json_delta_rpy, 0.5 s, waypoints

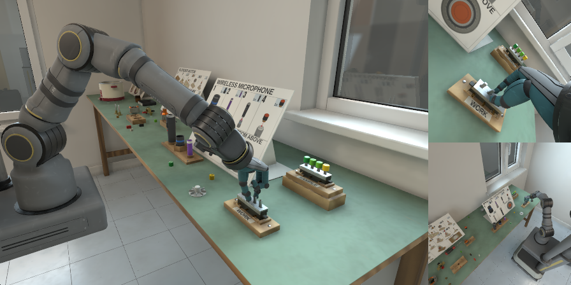R 464 -323 58, 3 0 -100, 100 -2 3, 2, tips 13 27 105, 13 48 106, 6 36 62. Base. Camera 100 -743 379, 50 80 -33, 85 -53 -1

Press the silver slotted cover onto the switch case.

{"arm": {"position": {"x": 0.0, "y": -0.3, "z": -6.7}, "grip": 0.00, "thumb": {"thumb_x": 0.1, "thumb_y": 8.7, "thumb_z": 0.0}, "index": {"index_x": 0.8, "index_y": -7.1, "index_z": -1.8}, "middle": {"middle_x": 0.0, "middle_y": 0.0, "middle_z": 0.1}}, "base": {"forward": -0.1, "left": 0.3, "turn_left": 0.0}}
